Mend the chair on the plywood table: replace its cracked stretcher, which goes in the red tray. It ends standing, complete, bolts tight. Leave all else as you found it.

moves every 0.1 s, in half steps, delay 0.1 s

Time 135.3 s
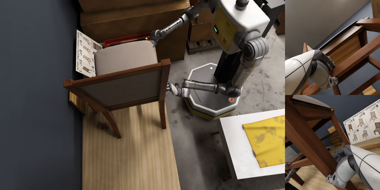C564 R478853494520538410402500479036t514524634i526576635m507576635r489547560e569831592 L492838425401498486499600495022t515470634i526432635m506432635r489433631e626845421

R507498479500504500500t503546480 Lt497454477
R507498479500504502500t503546480 Lt497454477
R507498479498504502500t503546480 Lt497454477
Rt503546480 Lt497454477
Rt503546480 Lt497454477
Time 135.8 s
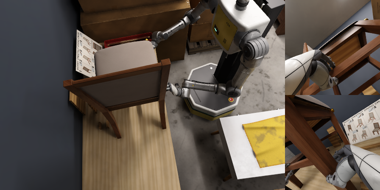C564 R479853492516538409402500483036t514524634i526576635m507576635r489547560e572834588 L492838425401498486499600495022t515470634i527432635m506432635r489433630e626845421

R504496488500500500500t503546480i497476493 Lt497454477r500506498
Rt503546480 Lt497454477
Rt503546480 Lt497454477
Rt503546480e494498501 Lt497454477
Rt503546480e476482525 Lt497454477i495523490
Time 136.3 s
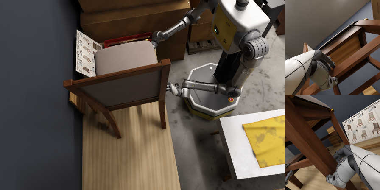C564 R479852492516538409401500483036t514524634i525576635m507576635r489547560e572835587 L492838425401498486499600495022t515470634i527432635m506432635r489433631e626845421

Rt503546480e459464547 Lt497454477
R504498488t503546480e451456552 Lt497454477
Rt503546480e452456544 Lt497454477
Rt503547480i498477493e457462533 Lt497454477i496524490
Rt502547480e467472522 Lt497454477
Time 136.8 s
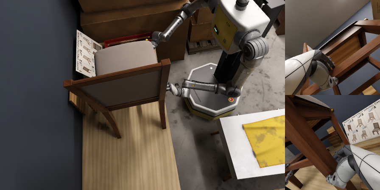C564 R479853491516538409401500483036t514523634i525576635m507576635r489547560e563826598 L492838425401498486499600495022t515470634i526432635m506432635r489433631e626845421

R506498489t502547480 Lt497454477
Rt502547480 Lt497454477
Rt502547480 Lt497454477
Rt502546480 Lt497454477
Rt502544482i498478493m499478491 Lt499456479i495522491
Rt500523494i499489497m499489496 Lt497477493i497511497m500506498r500503499
Rt500499500i499500500m500499500 Lt500501500i501500500m500501500r500499500
Ri500501500m500501500 Li501500500m500499500
Li501499500r500499500
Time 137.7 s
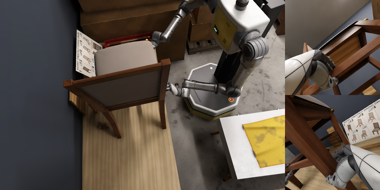C564 R479852491516538409401500483038t514522634i525577635m507577635r489547560e559822602 L492838425401498486499600495023t515472634i527432635m506432635r489433631e626845421

Rt500500499i500501500 Lt500499500i500499500m500499500r500499500
Rt500499500m500501500 Lt500500499i500498500m500498500r500498500
Rt499495500i500505500m500505500r500499501 Lt499504499i500495500m500495500r500494500
Rt499493501i500509500m500509500r500498505 Lt499506499i499492500m500492500r500491500
Ri500509500m500508500r500497507 Lt499508500i498490500m500490500r500489501
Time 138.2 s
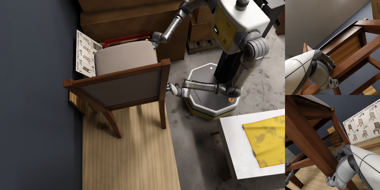C564 R479853490516538409402500483044t514519633i525580635m507580636r489547560e559822601 L492838425401498486499600494030t514474634i528428635m506429635r489429631e626845421

Rt500498500i500504500m500504500r500498507 Lt499507500i498489500m500489500r500488501
Rr500499506 Lt499508501i498489500m500489500r500488500
Ri500499500 Lm500492500
Lr500496500
Rr500500501 Lt500501500
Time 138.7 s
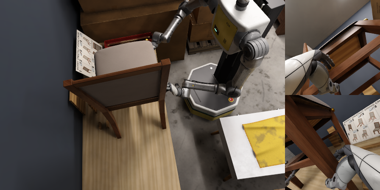C564 R479853490516538409402500483056t513515634i525587635m507587636r489544570e559822601 L492838425401498486499600494057t513486634i525412636m506413635r489412631e626845421

hold
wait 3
R500492516 L520500503e513498494
R495482540 L546500506
R493474556 L566498503
R492472559 L573496500
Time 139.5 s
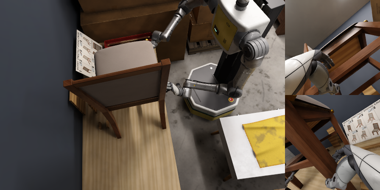C564 R479851494516538409401500483056t513515634i525587635m507587636r489544571e558819605 L496838426401499486499600494059t512487634i525411635m506411635r489411631e630845420

R493468556497498504500 L573492483500498500500
R493464550495498507500 L573488463498496498500
R495454540492498511500 L574484445499494496500
R498446530488496517500 L577478434501494496500
R499438522483494522500 L578476428501492494500
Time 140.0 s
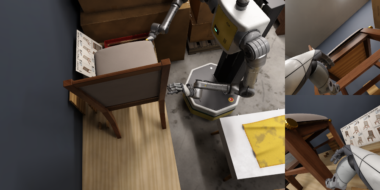C564 R476842508515535408402495482056t513515634i525587635m507587636r489544571e552801618 L515836420401501484502600494059t512487634i525411635m506411635r489411631e650843419

R500432516480492526500 L579476424501492494500e580472476
R501426510478492529500 L579476424501492494500
R501426506478492529500 L579476426499492496500
R501426504476492529500 L578476426499492496500
R502426502476492529500 L577478425499492494500
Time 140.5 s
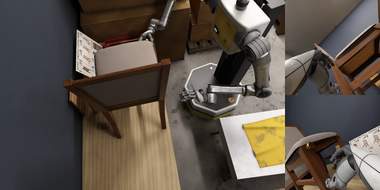C564 R475825512513523404407469480056t513515634i525587635m507587636r489544571e545785623 L535830400403507478509599494059t512487634i525411635m506411635r489411631e672835413

R502428500476492529500 L577478425501492494500
R502428498476492529500 L578476426501490494500e567454485
R501428496476492531500 L578476426501490494500
R501428496476492531500 L577478425499490494500
R501446496473496549500 L577478425499492496500
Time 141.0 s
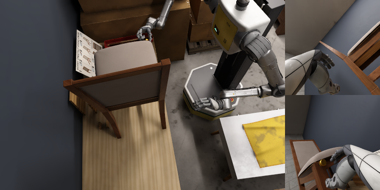C564 R475805513516507402420442483056t513515634i525587635m507587636r489544571e542784622 L555824381405514471516599495059t512487634i525411635m506411635r489411631e690823409

R503474496469504579500 L578478426499492496500
R503498496467510598500 L578478426501490494500
R503504496472510605500 L577478425501490494500
R504502497476510606500 L577478425499490494500e546438486
R505500495480510608500e446526422 L578478426499490494500
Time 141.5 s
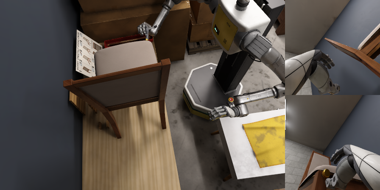C564 R475798513513493401477403504056t513515634i525587635m507587636r489544571e536799608 L575819361408519465522598496059t512487634i525411635m506411635r489411631e705808405

R503500494482510609500 L578478426499490494500
R501500496482512607500 L578478426499490494500
R500502498484512607500 L578478426501492494500
R502500498486512607500 L578478426501492494500
R502498498487512609500 L560484443499492496500
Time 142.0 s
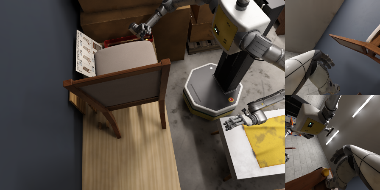C564 R476798512511487401567428517056t513515634i525587635m507587636r489544571e524801593 L595813342412525460528596498059t512487634i525411635m506411635r489411631e715790401

R500500498487514609500e479460509 L532492472
R500500498488514607500
R500500500490514608500
R500498500489514610500
R500498500489516610500 L502500500
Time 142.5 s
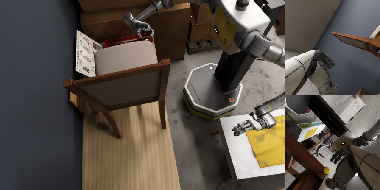C564 R476798512511486402598517509056t513515634i525587635m507587636r489544571e520793596 L603811335414527457530595498059t512487634i525411635m506411635r489411631e717785401

R502500500489516610500
R502500502491516610500
R500498502491514610500
R500498502492514608500
R500498500490514608500
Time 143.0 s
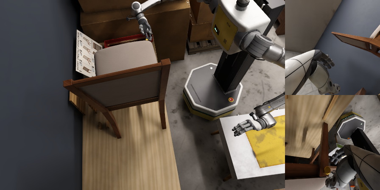C564 R476798512512487402541591493056t513515634i525587635m507587636r489544571e531789611 L603811335414526456530595498059t512487634i525411635m506411635r489411631e717785401

R500498500489512610500
R500498500489512610500
R500498502489512610500
R502496502489510610500
R500496502489508610500
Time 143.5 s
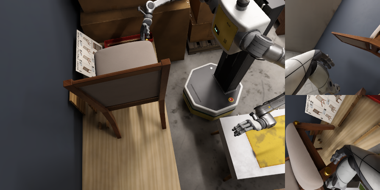C564 R476798512515491402447584484056t513515634i525587635m507587636r489544571e550800617 L603811335414526456530595498059t512487634i525411635m506411635r489411631e717785401

R500496500491504612500
R498498500493500612500
R498500502495500584500
R498502502497502540500
R500500502
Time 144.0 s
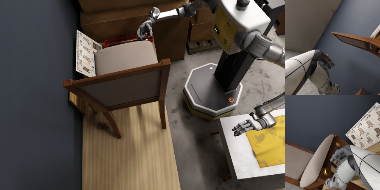C564 R476798512519500402402507481056t513515634i525587635m507587636r489544571e565827597 L603811334414527456530595498059t512487634i525411635m506411635r489411631e717785401

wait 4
R500498502
hold
hold
hold
Re502506488
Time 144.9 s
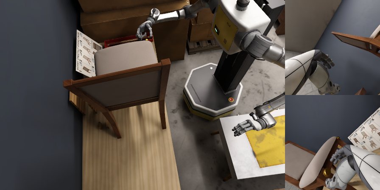C564 R475798512518500402402503482056t513515634i525587635m507587636r489544571e566829595 L603811334414526456530595498059t512487634i525411635m506411635r489411631e717785401

Re502518472
Re503522460
hold
hold
hold
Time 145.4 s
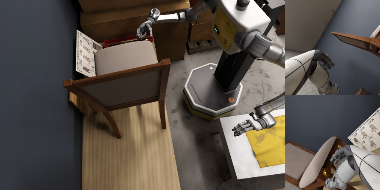C564 R475798512518500402402503482056t513515634i525587635m507587636r489544571e567832589 L603811334414526456530595498059t512487634i525411635m506411635r489411631e717785401

R502498500m500499500
R504500486t501504501i500496500m500496500
R505500474t501507501i500493500m500492500
R506500471t502510500i500490500m500490500
R505500474t502511500i500489500m500489500
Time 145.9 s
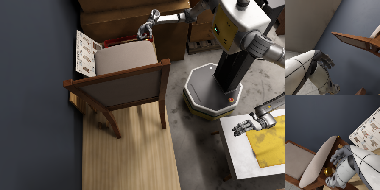C564 R476798509518500402402503482045t513520634i525582635m507581636r489544571e567833588 L603811334414526456530595498059t512487634i525411635m506411635r489411631e717785401

R505500480t502511500i500489500m500489500
R504500488t502510500i500489500m500489500
Rt501505500i500495500m500494500
Rt500500499i500499500m500498500
Rt501515495i499494497m499493496r500500499
R502500500t503529489i498486495m499486493r500500497
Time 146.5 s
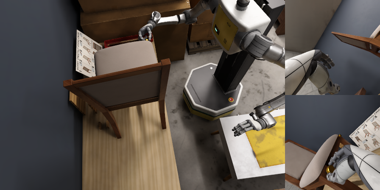C564 R477799505518500402402503482023t515530635i526569636m507569636r489544571e566833586 L603811334414526456530595498059t512487634i525411635m506411635r489411631e717785401

Rt505539483i497481493m499481490
Rt504537484m499482491r500500497
Rt504537484r500500497
Rt504536484r500500497
Rt504536484r500500497
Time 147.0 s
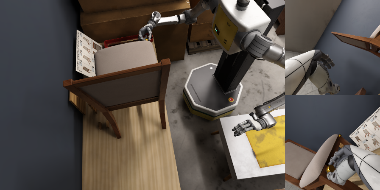C564 R477799505518500402402503482019t516533634i525568635m507568635r489544567e566833586 L603811334414526456530595498059t512487634i525411635m506411635r489411631e717785401

Rt504536484r500501497
R501500496t504536484r500501497
R501498492t504536484r500501497
R502498488t504536484
R502500486t504536484r500501498
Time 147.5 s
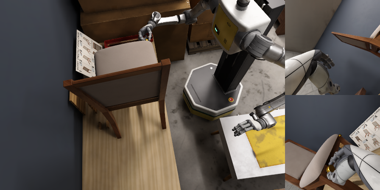C564 R477799504518500402402503482019t516533634i525568635m506568635r489545562e566833586 L603811335414526456530595498059t512487634i525411635m506411635r489411631e717785401

R504500488t503536484
R504498488500500498500t503536484r500502499
R501498492502500482500t503536484i498481493
R500500498507500461500t503536484m499483492e473468549
R500498500513500431500t503537484i497481493
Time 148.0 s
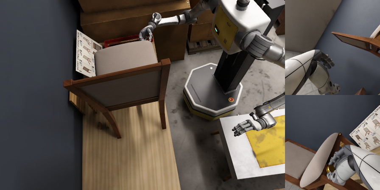C564 R477799501518500402402508482019t516532634i526568635m506567634r489547560e565833587 L603811334414526456530595498059t512487634i525411635m506411635r489411631e717785401

R500498500516500407500t503536484m500484493
R498498500520500394500t503536484
R498498500521500388500t503536484e399402543
R498498500523498386500t503537484
R498498500523498388500t503537484
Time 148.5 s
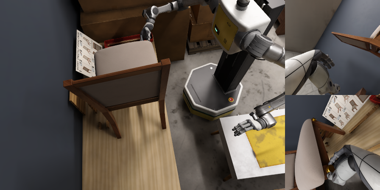C564 R478799501518499402439578488018t516532634i526568635m506566634r489547560e547812605 L603811335414526456530595498059t512487634i525411635m506411635r489411631e717785401

R498498498523498388500t503537484
R498498498521500388500t503537484
R498500498521500388500t503537484e428470446
R498500498521498388500t503537484
R498500498521498388500t503537484
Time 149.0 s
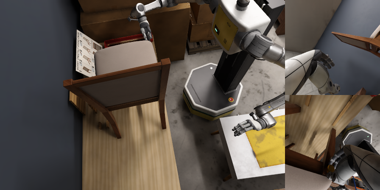C564 R478798501517499402534594505018t516532634i526567635m506566635r489547560e526798599 L603811335414526456530595498059t512487634i525411635m506411635r489411631e717785401

R498502498521498386500t503537484
R498502498521500386500t503537484
R500502498521500388500t503537484
R500502498519500388500t503536484i496480492
R502502498519500388500t503536484
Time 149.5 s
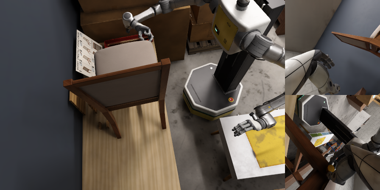C564 R477798501518500402597519517018t516533634i526568635m506566635r489547560e517798584 L603811334414526456530595498059t512487634i525411635m506411635r489411631e717785401

R502502498519500388500t503536484
R502502498519500388500t503536484
R504502499519500388500t503536484m500485493
R504502499519502388500t503536484
R504502499519502386500t503536484
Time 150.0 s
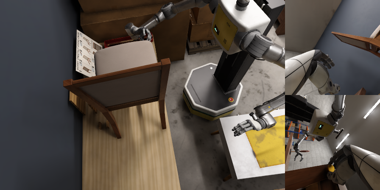C564 R477798501518501402566426512018t516533634i527568635m507566635r489547560e524809581 L603811335414526456530595498059t512487634i525411635m506411635r489411631e717785401

R504500499519502386500t503536484
R504500499517502387500t503536484
R506500501517502387500t503536484
R504500501519502388500t503536484
R504498501519502388500t503536484m499485493
